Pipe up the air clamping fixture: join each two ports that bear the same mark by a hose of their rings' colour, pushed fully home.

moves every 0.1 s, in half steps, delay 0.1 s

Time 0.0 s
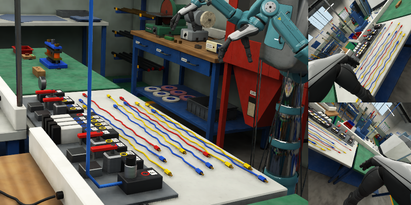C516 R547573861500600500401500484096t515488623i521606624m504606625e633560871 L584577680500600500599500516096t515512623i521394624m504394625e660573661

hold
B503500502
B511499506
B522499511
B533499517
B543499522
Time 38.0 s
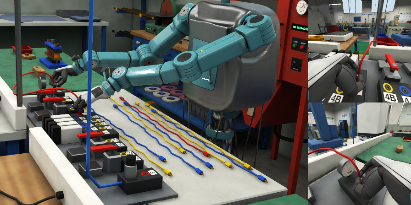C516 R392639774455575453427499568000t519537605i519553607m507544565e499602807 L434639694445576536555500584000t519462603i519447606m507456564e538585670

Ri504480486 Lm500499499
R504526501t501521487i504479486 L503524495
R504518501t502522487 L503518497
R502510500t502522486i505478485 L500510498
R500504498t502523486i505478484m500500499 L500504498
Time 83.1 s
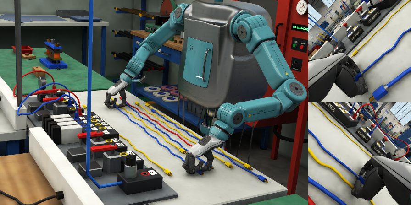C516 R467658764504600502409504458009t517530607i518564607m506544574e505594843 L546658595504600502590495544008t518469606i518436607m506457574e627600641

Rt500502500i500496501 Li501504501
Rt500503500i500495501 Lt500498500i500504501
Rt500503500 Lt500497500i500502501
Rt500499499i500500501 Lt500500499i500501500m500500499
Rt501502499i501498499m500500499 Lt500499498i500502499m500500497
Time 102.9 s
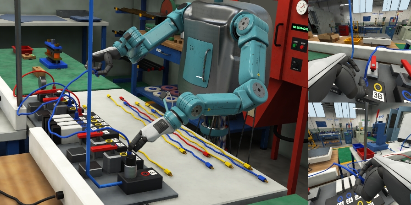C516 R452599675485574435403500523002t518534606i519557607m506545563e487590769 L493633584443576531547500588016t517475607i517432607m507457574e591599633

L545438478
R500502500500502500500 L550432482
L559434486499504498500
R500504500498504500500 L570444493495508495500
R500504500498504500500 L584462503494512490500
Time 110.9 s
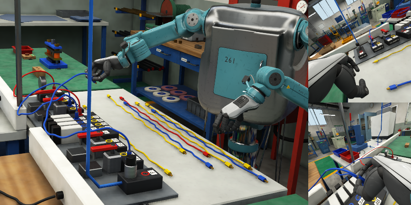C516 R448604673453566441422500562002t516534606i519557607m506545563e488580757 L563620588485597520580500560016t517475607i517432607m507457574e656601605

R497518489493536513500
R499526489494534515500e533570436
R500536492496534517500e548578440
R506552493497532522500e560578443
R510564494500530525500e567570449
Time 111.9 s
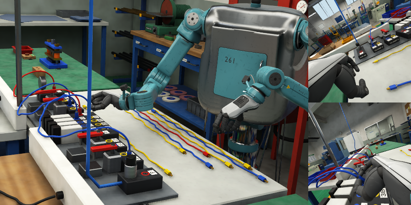C516 R446628670411538476468485594002t516534606i519557607m506545563e512614727 L563620588485597520580500560016t517475607i517432607m507457574e656601605

R450522485e510500459
R459510490e503496470
R473506493e501498482
R485502494e499498489
hold
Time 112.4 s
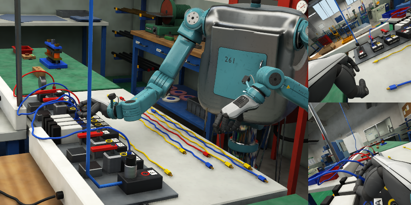C516 R435634666409535479471483594002t516534606i519557607m506545563e516615717 L563620588485597520580500560016t517475607i517432607m507457574e656601605

R498500500
hold
hold
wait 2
R499510504488500497500
R496518507477500492500
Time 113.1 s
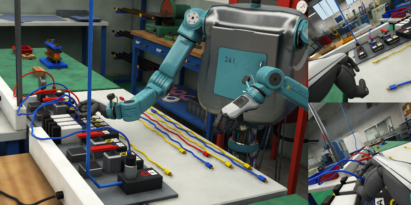C516 R434634666409535478471483594002t516534606i519557607m506545563e515614716 L563620588485597520580500560016t517475607i517432607m507457574e656601605

R497520505481500493500
R500516502
R502516500
R504514501
R503510503
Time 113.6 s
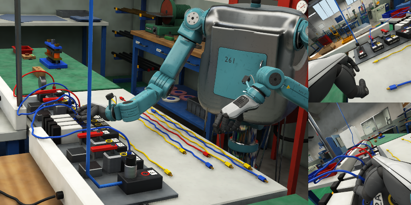C516 R434639667410536475471495595002t516534606i519557607m506545563e517615717 L563620588485597520580500560016t517475607i517432607m507457574e656601605

hold
hold
Rt501509495i501493497
Rt501508496i501494498
R507504504499500498500t501507496i501495498
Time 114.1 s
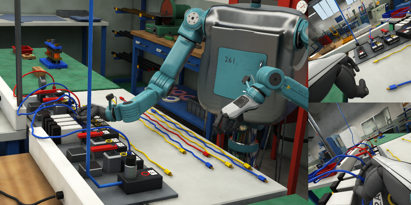C516 R434639667410536474471495595002t517534606i518557607m506545563e517615717 L563620588485597520580500560016t517475607i517432607m507457574e656601605

R511502507497500495500t501506497
R514502510497500495500t501505497i501496498
R514502512495500495500
R512500509
R512500509497500495500t499504498
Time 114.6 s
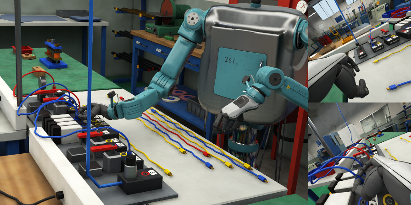C516 R436639668411538473470498596002t518534606i519558608m506545563e518616720 L563620588485597520580500560016t517475607i517432607m507457574e656601605

R509502506i500496498
hold
Rm500500501
hold
hold
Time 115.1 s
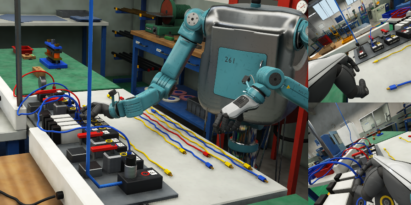C516 R437639669412539473470500596003t518534607i518558608m506545563e519617721 L563620588485597520580500560016t517475607i517432607m507457574e656601605

hold
R504504501
R506506501t499508495i502492495m500500502
R506508500t500514492i503487492
R506512500t501518489i504483489m500500501
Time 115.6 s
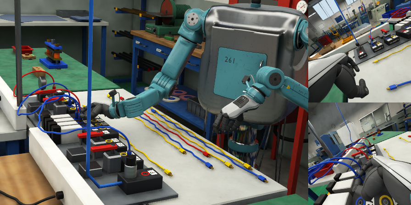C516 R438639669412539473470500596003t518534606i518558608m506545564e519617721 L563620588485597520580500560016t517475607i517432607m507457574e656601605

R506516500m500500499
R504518499m500500498
R504518499t500518489i504483489
R504514499
hold
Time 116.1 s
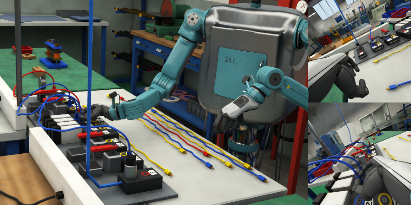C516 R438640669412538473471500596002t519534606i518558608m506545563e519617721 L563620588485597520580500560016t517475607i517432607m507457574e656601605

hold
hold
R502506500t500509495i502491495
R500500500501502496500t500499500i500499500
R500494500503506486500i500501500
R500488500506512475500t500498500i500502500
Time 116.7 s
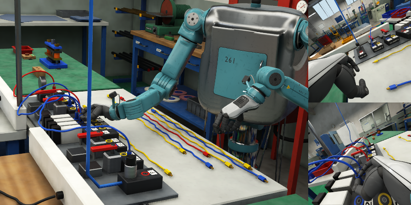C516 R438640669412539473471500596003t519534606i519558608m506545563e519617721 L563620588485597520580500560016t517475607i517432607m507457574e656601605

R499486498505514470500t500498500i500503500
R497486497506514468500t500497500i499503500e499490454
R498488500506514467500t500497500i499505500m500499502
R498488500506514467500t499499500m500499506
R499486498506514468500
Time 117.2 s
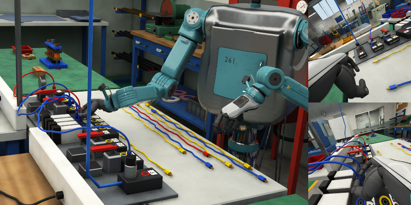C516 R438638669421560484481501598008t519530607i518561608m506545563e518615711 L563620588485597520580500560016t517475607i517432607m507457574e656601605

R499488498507514471500m500500506
R498492500504508483500m500500505
Rm500500504
R500500502500500498500
R500500500m500500502
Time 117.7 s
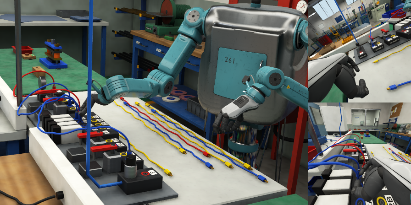C516 R438636670436576494491500600009t518530607i517565608m506543573e514610704 L563620588485597520580500560016t517475607i517432607m507457574e656601605

hold
hold
R494500499t500505500i501494500
R490500498
Ri501494500
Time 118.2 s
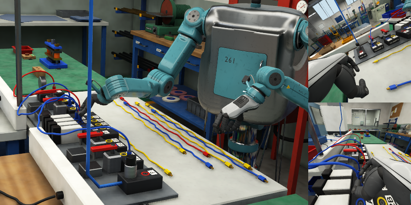C516 R437637669436577495491500600005t518532607i518562609m506543574e514610703 L563620588485597520580500560016t517475607i517432607m507457574e656601605

Ri501494500
R500500500i501494500
Rt500501500i500494499
Rt500502500i500495499
Rt500504500i501494499
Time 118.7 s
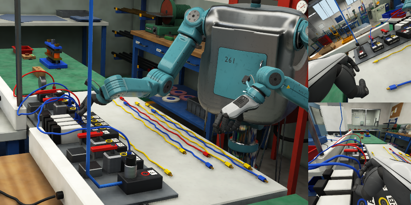C516 R437636669436577495491500600000t518535607i519554609m506543574e514609703 L563620588485597520580500560016t517475607i517432607m507457574e656601605

R502500500i500499499
R504502501t500503498i501495497
R506506501t501511493i502488492m500500497
R506508501t501514491i503484489
R504514501t502517490i504483488m500500497
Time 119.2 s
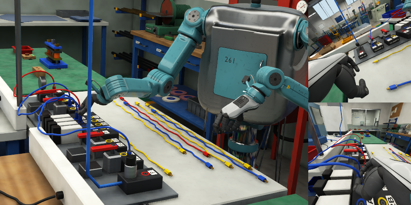C516 R437637670436577495491500600000t518536606i519553608m506543573e514610703 L563620588485597520580500560016t517475607i517432607m507457574e656601605

R502520499t502519488i504481486m500500497
R500526500t502521487i504479485m500500497
R500530500t502523485i505478483m500500497
R502530500t503525484i506476482m500500497
R502532500i505477483m500500497
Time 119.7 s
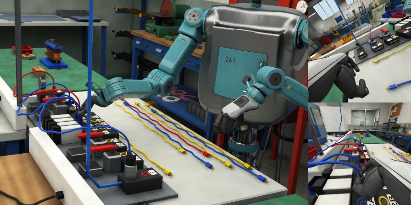C516 R437638669435576494491500600000t519537604i520553606m506543569e514610703 L563620588484597520580500560016t517475607i517432607m507457574e656601605

R502532500t502524486m500500497
R502530500i505477484m500500497
hold
Rm500501498
hold
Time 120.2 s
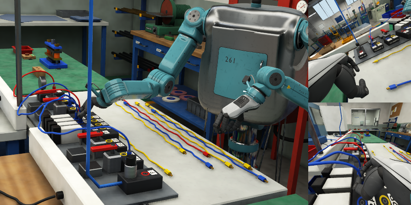C516 R437639669435576494491500600000t519538603i520553606m506544564e514610703 L563620588484597520580500560016t517475607i517432607m507457574e656601605

Rm500501499
R504524501500500498500
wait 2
R502518500
R502510500
R500504500
R500500500
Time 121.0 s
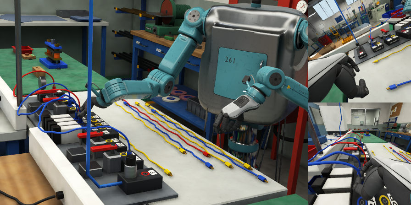C516 R437639669435576494491500600000t519538604i519553606m506545563e514610703 L563620588484597520580500560016t517475607i517432607m507457574e656601605

R500500500
R498502500t503524484
Ri506476482
hold
hold
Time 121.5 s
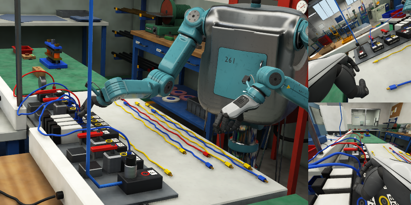C516 R437639669436577495491500600000t519537605i519553607m506545563e514610703 L563619588484597520580500560016t517475607i517432607m507457574e656601605

Rt502521486i505479484m500500501
Rt500510495i502492494m500498503
Rt499494501i499509500m500499506
Rt499490502i498515501m500499510
Rt499487503i498517501
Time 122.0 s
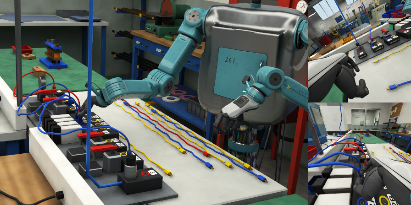C516 R437639669436576494491500600000t518536605i519557606m506543567e514610703 L563620588484597520580500560016t517475607i517432607m507457574e656601605

Ri499510501
Rt499496500i499503500m500501502
Ri500499500
hold
hold
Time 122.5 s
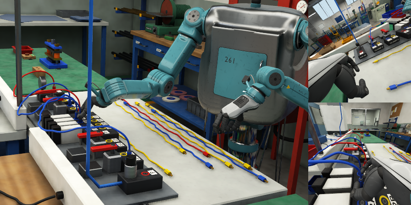C516 R437639669436577494491500600017t517525607i517569608m506544574e514610703 L563620588485597520580500560016t517475607i517432607m507457574e656601605

R506494501
R518486502
R528476503
R534468504
R537456507
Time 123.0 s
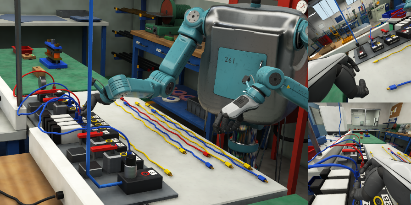C516 R441635670436576494491500600016t517525607i517569608m506544574e516611704 L563620588485597520580500560016t517475607i517432607m507457574e656601605

R543446509
R549436508e541514484
R551430509e568514461
R553432509500494498500e567512463
R550442504501482496500e551512484
